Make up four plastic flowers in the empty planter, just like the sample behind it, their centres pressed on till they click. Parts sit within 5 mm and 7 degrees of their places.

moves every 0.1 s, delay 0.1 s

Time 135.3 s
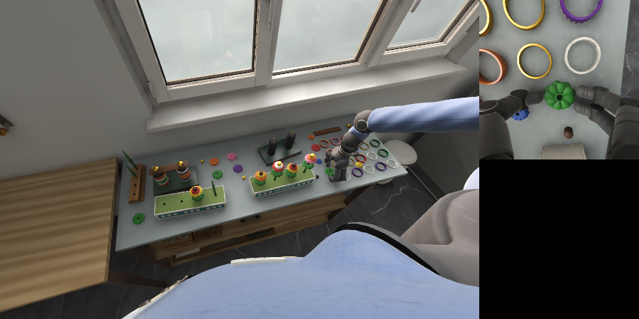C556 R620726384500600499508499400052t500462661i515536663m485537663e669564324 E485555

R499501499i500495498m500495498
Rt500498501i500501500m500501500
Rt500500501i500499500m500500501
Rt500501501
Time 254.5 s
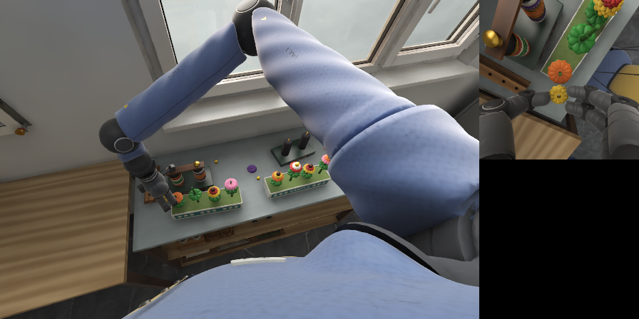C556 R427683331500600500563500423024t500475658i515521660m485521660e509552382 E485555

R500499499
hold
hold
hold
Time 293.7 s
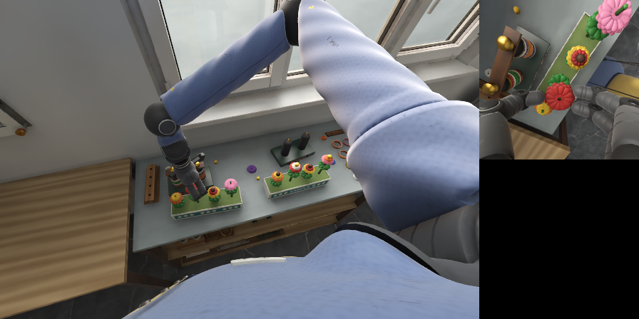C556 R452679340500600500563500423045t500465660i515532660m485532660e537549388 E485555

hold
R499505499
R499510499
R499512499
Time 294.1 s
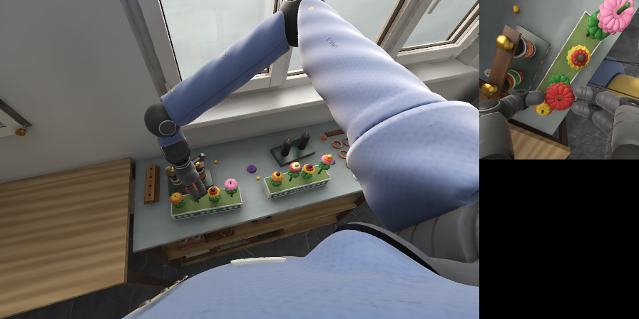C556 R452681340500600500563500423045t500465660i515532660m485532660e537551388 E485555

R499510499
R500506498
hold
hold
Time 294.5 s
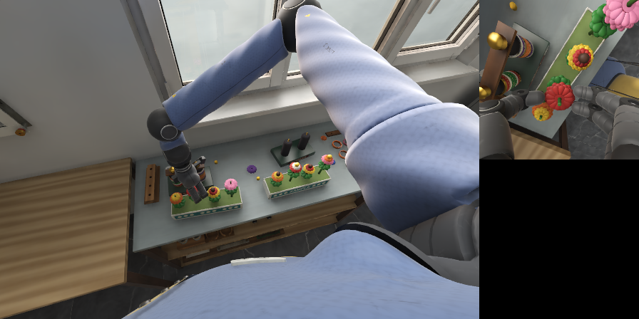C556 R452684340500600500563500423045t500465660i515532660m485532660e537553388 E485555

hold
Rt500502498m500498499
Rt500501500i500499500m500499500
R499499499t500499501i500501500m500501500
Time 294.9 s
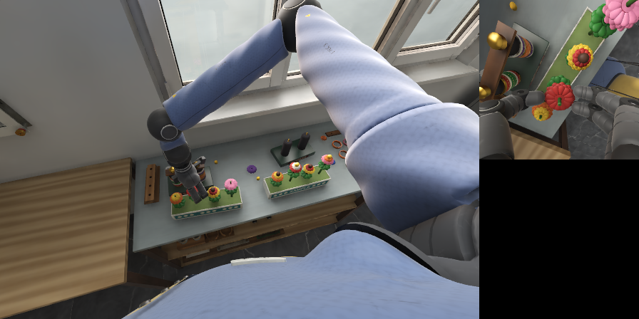C556 R452684340500600500563500423045t500465659i515532660m485532660e537553388 E485555

Rt500498503i500502500m500502500
R499499499t500499502m500502500
hold
Ri500502502m500502502
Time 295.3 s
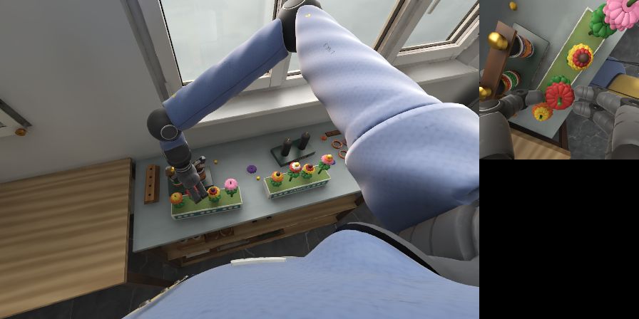C556 R452684340500600500563500423048t500463662i515534660m485534660e537553388 E485555

Rt500500499i500502502
Ri500502502
hold
hold
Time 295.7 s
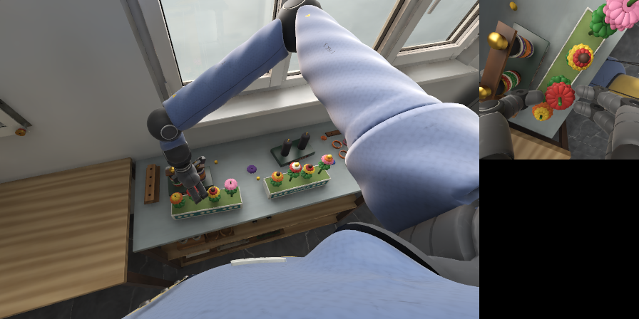C556 R452684340500600500563500423050t500463661i515536662m485536662e537553388 E485555

R499495499
R499491499
R500489499
R500490498
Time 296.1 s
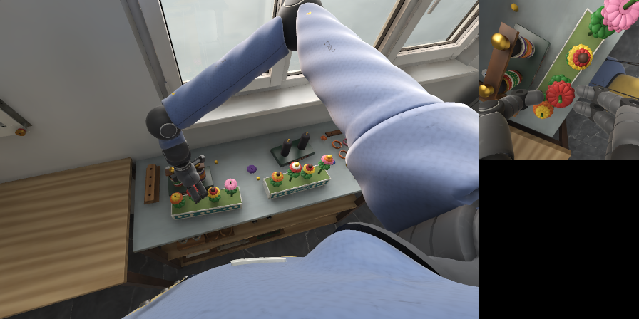C556 R452681340500600500563500423050t500463661i515536662m485536662e537551388 E485555

hold
R499497499
hold
hold
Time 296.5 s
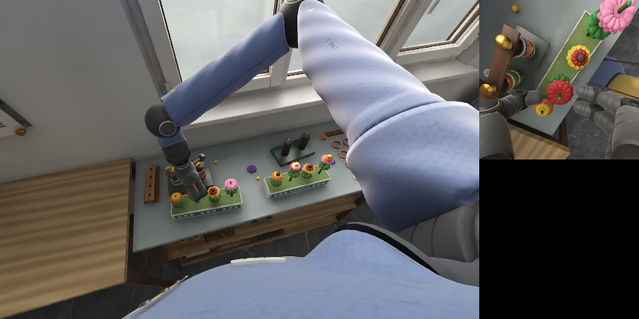C556 R452680340500600500563500423050t500463661i515536662m485536662e537550388 E485555

R499489499t500505498i500495498m500495498
R498480500
R494478505501499500500
R490483510500497500500i500497499m500497499
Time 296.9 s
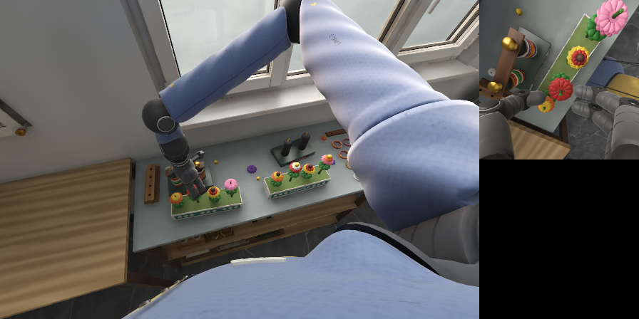C556 R451674341500600500564500423042t500468659i515532661m485532660e538546388 E485555

R489490512500492500500t500502499i500499499m500499499
R490495511500486500500t500501500i500498500m500498500
R489498511501482500500
R487498513501480500500e494492499
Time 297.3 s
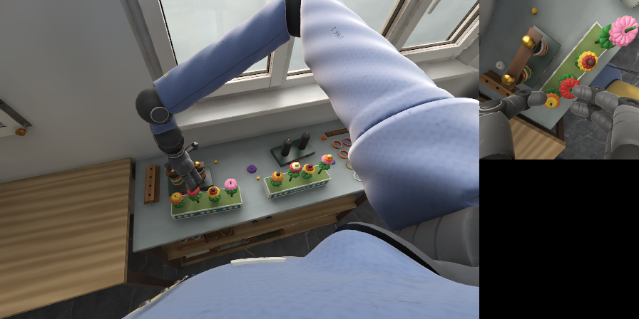C556 R447671346500600500576500436039t500469659i515530660m485530660e536543388 E485555

R485498515500480500500e492492498
R484499517500481500500
R483499520501481500500
R483499520501480500500
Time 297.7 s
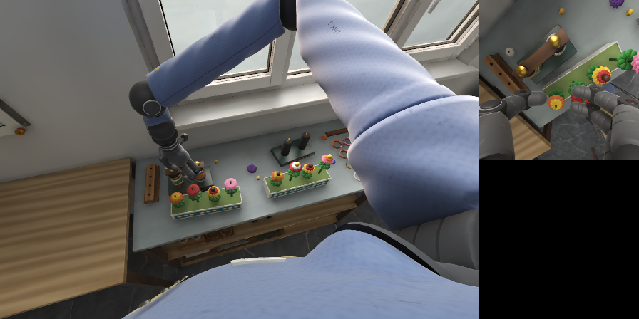C556 R441671354500600500591500460038t500469659i515529660m485529660e532539387 E485555

R482498519500480500500
R483499518500481500500
R483499519501481500500
R483499519501480501500
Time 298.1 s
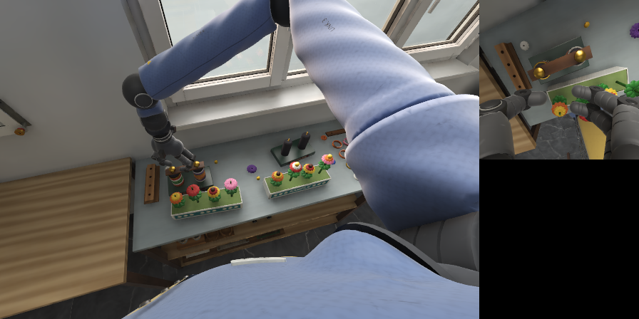C556 R434671362500600500599499487038t500469659i515529660m485529660e527536386 E485555

R483499518501480501500e488492497
R484500517500481500500
R486501515500481500500
R487503514501480500500
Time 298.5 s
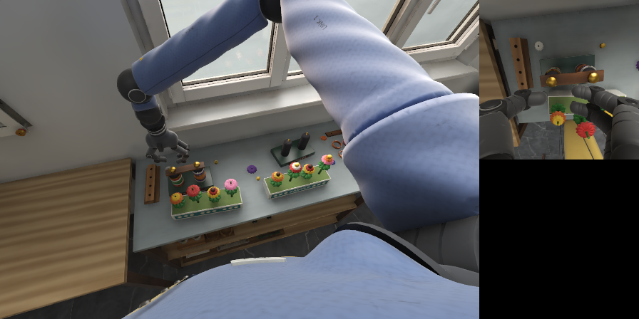C556 R428672370500600499599500516038t500469659i515529660m485529660e522534385 E485555

R488503513501480501500
R488504512501481501500
R490505511501481500500
R490506510500481500500
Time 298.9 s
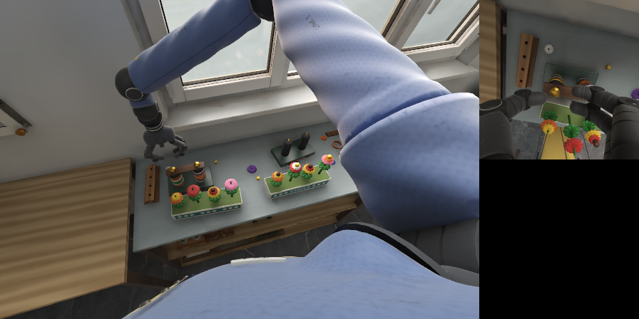C556 R424674376500600500590500543038t500469659i515529660m485529660e517533383 E485555

R491507509500480500500
R491509510501480500500
R487516512501481500500
R485526516500481500500
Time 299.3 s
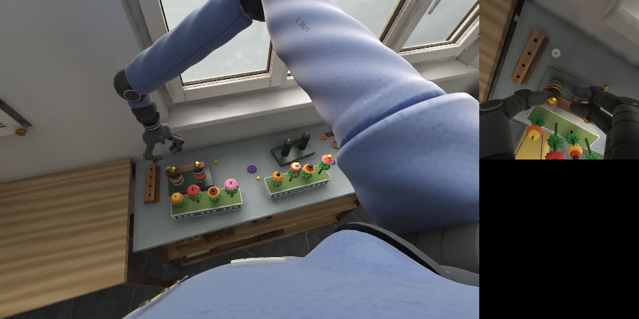C556 R420679381500600500574500567038t500469659i515529660m485529660e511533382 E485555

R484538517500481501500
R486547516501481501500
R490553511501481501500
R494551506501483500500
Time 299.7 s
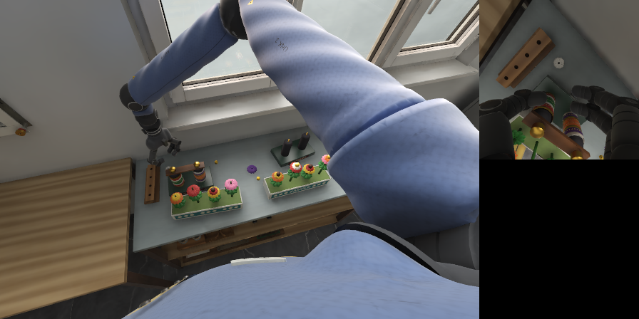C556 R414698388500600499553501585038t500469659i515529660m485529660e501545379 E485555

R497540501501487500500
R499527499501492501500
R500514498501496501500
hold
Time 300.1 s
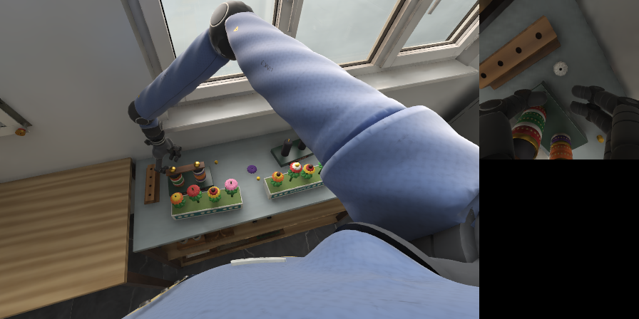C556 R414711388500600499540500591038t500469659i515529660m485529660e497553377 E485555

hold
hold
hold
hold
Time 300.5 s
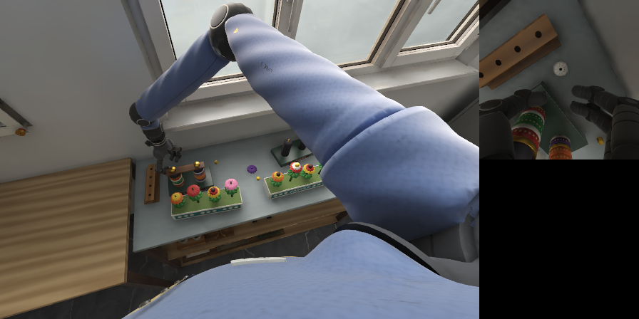C556 R414711388500600500540500591038t500469659i515529660m485529660e497553377 E485555

hold
R493508502500499500500
R487517505500498500500
R482524506500498500500e482532489
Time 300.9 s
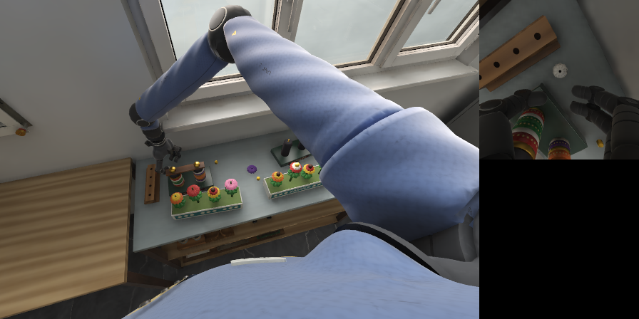C556 R411715390500600500539500592038t500469659i515529660m485529660e494556376 E485555

R481524506501498500500e485537489
R486521505
R491517502501499500500
R496512501
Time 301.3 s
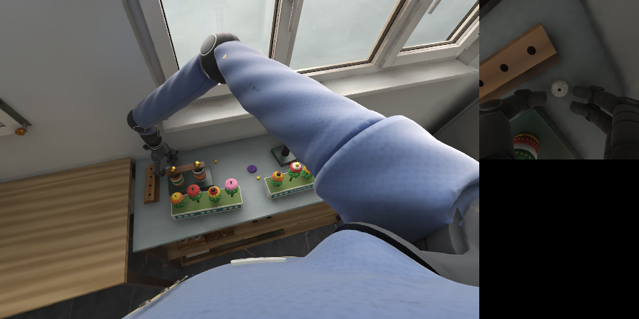C556 R405723392500600500537500593038t500469659i515529660m485529660e489567372 E485555

R499510499
R500509499
R500508499
hold
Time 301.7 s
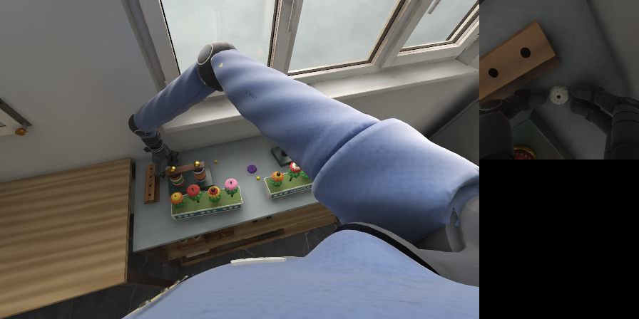C556 R405728393500600500537500593038t500469659i515529660m485529660e487571371 E485555

hold
R500501498
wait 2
Rt500504500i500495500m500495500
hold
Rt500504500i500495500
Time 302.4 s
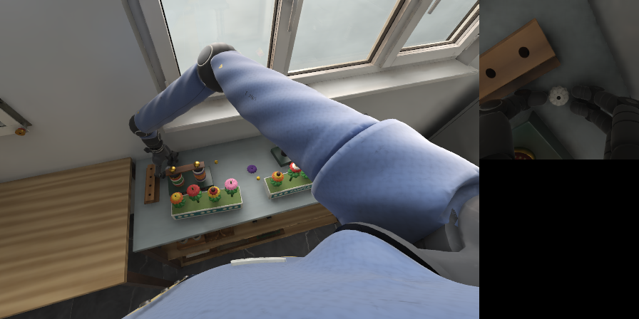C556 R405728393500600500537500593034t500470659i515527660m485527660e487571371 E485555

R500500499t500503500i500495500m500496500
R500500499t500503500i500495500m500496500
Rt500498500i500500501m500496500
Ri500501500m500496500
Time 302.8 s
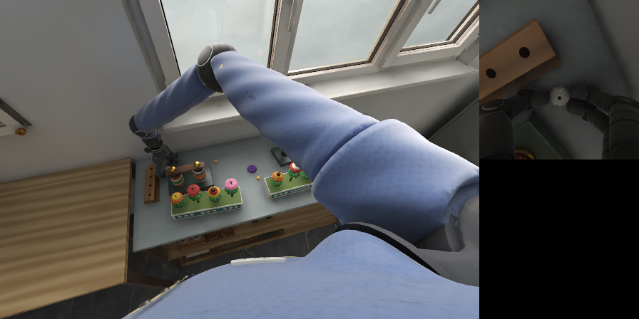C556 R405728393500600500537500593027t500473659i515523660m485522660e487571371 E485555

Rt500501500i500499500m500501500
Rt500503500m500501500
Rt500504499i500498500m500501500
Rm500499500
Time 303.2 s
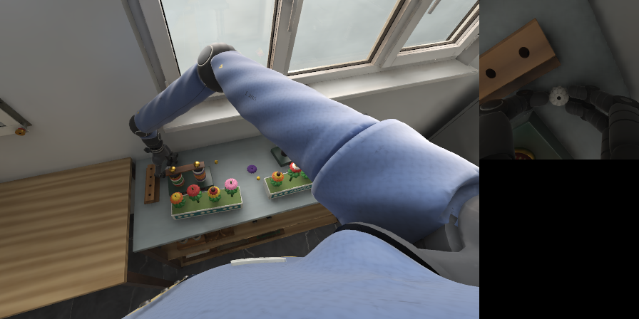C556 R405728393500600500537500593027t500473658i515523660m485522660e487571371 E485555

Ri500497499
Rm500498500
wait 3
R500493498
R500485497
R501477494
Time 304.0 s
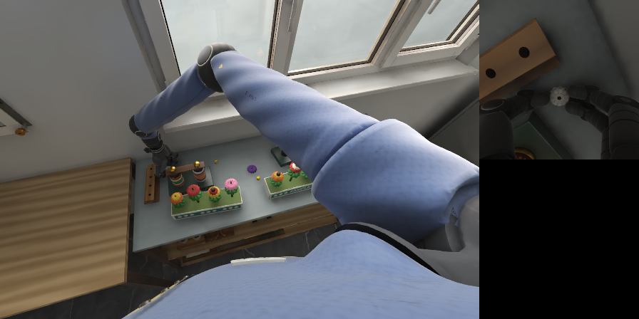C556 R405727392500600500537500593026t500473658i515522660m485521660e488569371 E485555

R502471490
R503462484
R504453481
R503447478
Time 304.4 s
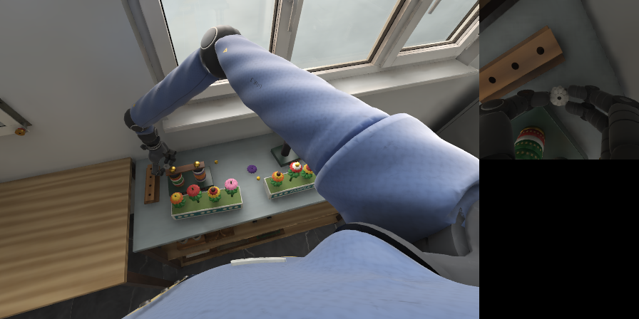C556 R406713388500600501537499593026t500473658i515522660m485521660e493556375 E485555

R504446478
R503445480
R503446483
R503446489
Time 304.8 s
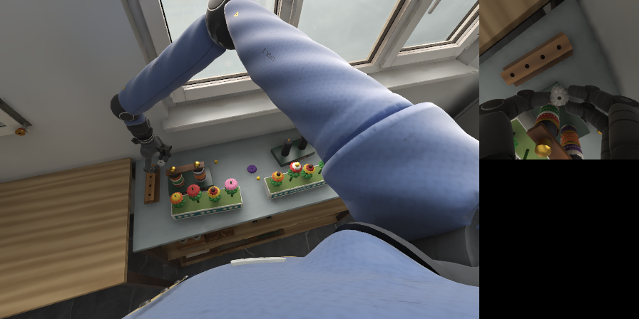C556 R407691380499600501537499593026t500473658i515522660m485521660e498539377 E485555

R504446492
R508449489
R512457485499501499500
R510472487499506499500
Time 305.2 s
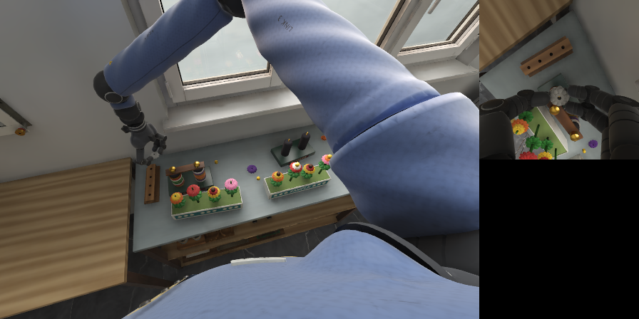C556 R410670376499600501537499593026t500473658i515522660m485521660e504524378 E485555

R506487492499511500500
R503495495499514500500
R503497495499514499500
R504497493500515499500
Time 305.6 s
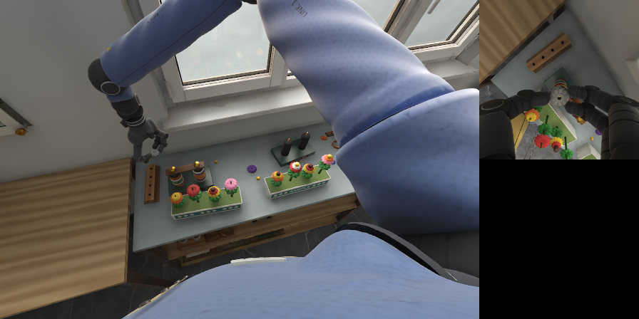C556 R413664373499600500552500586026t500473658i515522660m485521660e508524379 E485555

R505496492500515500500
R505496492500515500500
R506496491500515500500
R508498489500516500500
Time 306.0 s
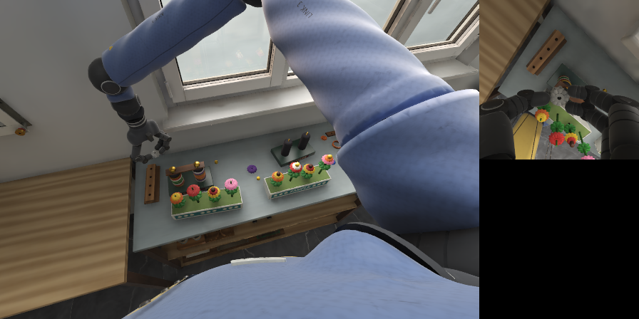C556 R415663370500600500569500572026t500473658i515522660m485521660e511526381 E485555

R509498488500517500500
R511499486499519499500
R512499485499519499500
R512499484500519500500
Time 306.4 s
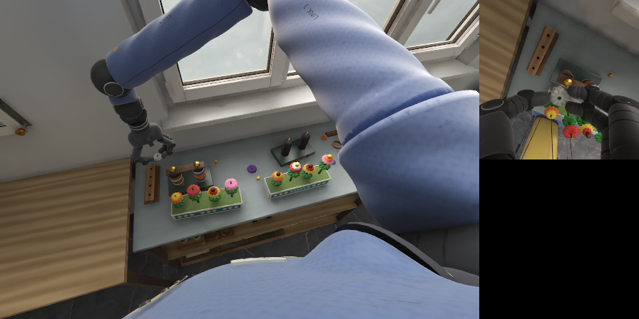C556 R419663365500600500585500552026t500473658i515522660m485521660e515529383 E485555

R512499484500519500500
R512500485500519499500
R512500485500519499500
R511499484500519500500t500502500i500498500m500498499
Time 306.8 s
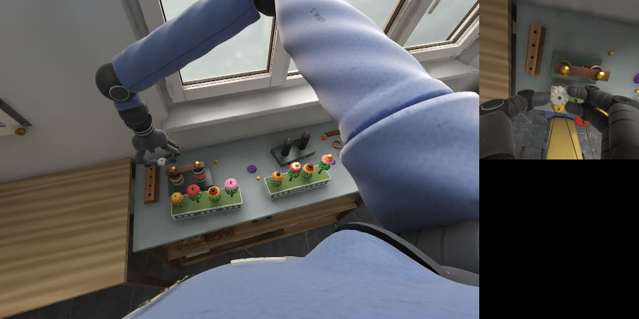C556 R425663359500600500596500527026t500473658i515522660m485521660e520532384 E485555

R512499485500519500500e509506503
R512499485500519500500e509506503
R512499484500519499500e508507503
R512499484499519499500e509508503
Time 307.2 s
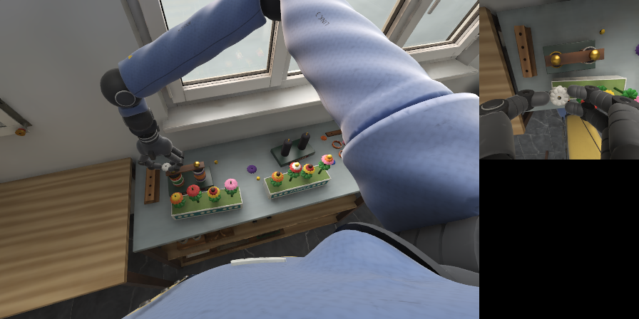C556 R430663353500600500600500499026t500473659i515522660m485521660e523534385 E485555

R512499485499519500500e508507502
R512499485500519500500
R512500485500519500500
R511500485500519499500
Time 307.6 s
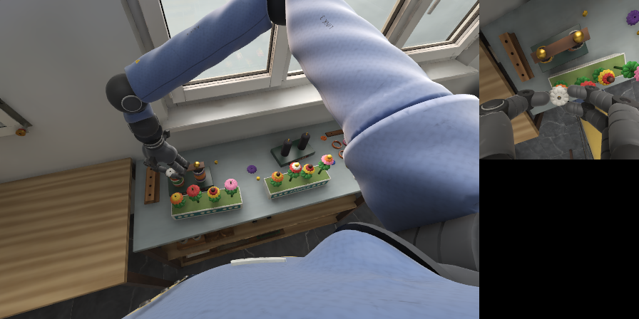C556 R435664347500600500596500471026t500473659i515522660m485521660e527537386 E485555

R510499486500519499500e506505502
R508500488500519500500e501490499
R508501489500519500500e501486499
R507500490499519499500e502494500
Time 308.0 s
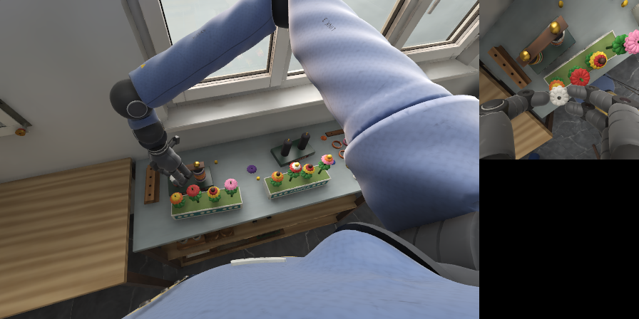C556 R439663342500600500584501446026t500473659i515522660m485521660e527534386 E485555

R507500490499519499500
R507502490500517500500
R508505489500514500500
R510511488500508500500
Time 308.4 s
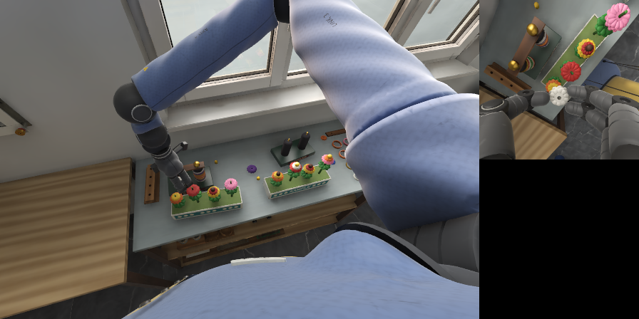C556 R443664338500600500567500426026t500473659i515522660m485521660e528536387 E485555

R510516487500503500500
R506521491
R502520496
R500512499
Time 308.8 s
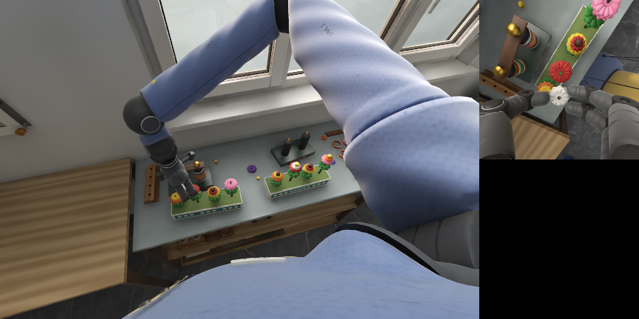C556 R446672334500600500563500423026t500473659i515522660m485521660e528543387 E485555

hold
hold
hold
hold
hold
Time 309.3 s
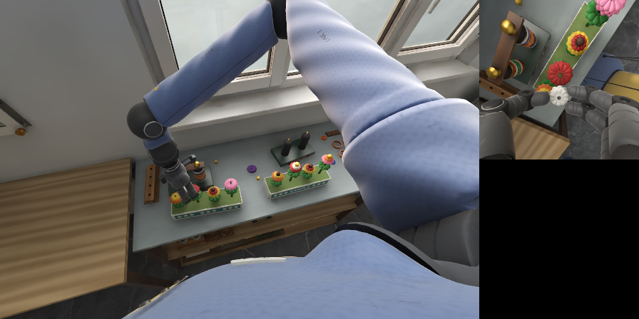C556 R446674334500600500564500423026t500473659i515522660m485521660e528544387 E485555

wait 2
R505502504
R512504509
R515504512e520500503
R512503510
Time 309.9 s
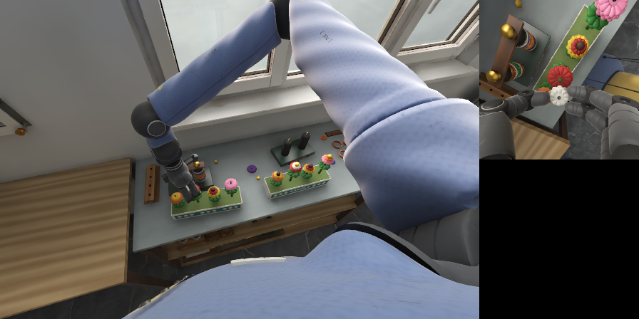C556 R450675337500600500564500423026t500473659i515522660m485521660e534544388 E485555

R506503506
R502504501
R499503498
R499502498
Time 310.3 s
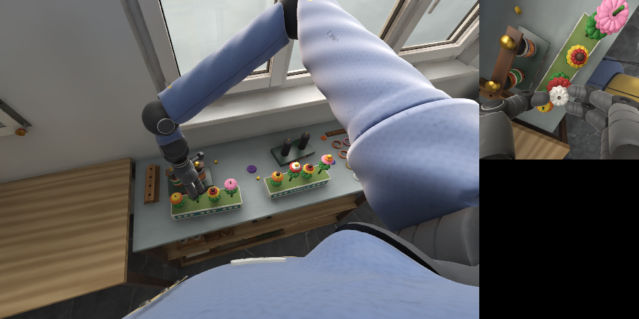C556 R452677339500600500564500423026t500473659i515522660m485521660e535545388 E485555

R499502499
R500502499
hold
hold
